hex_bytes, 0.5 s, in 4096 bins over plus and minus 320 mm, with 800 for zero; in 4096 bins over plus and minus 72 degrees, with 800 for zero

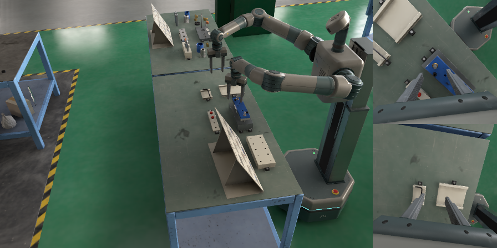R 152 1196 2050, 0 100 0, 99 0 13, 67. L 250 1244 1769, 0 100 0, 87 0 -49, 76. Base. Camera 1360, -3 63 78, 100 5 0

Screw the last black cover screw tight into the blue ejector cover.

8008008008008008007A58008038028017FB180677800800800
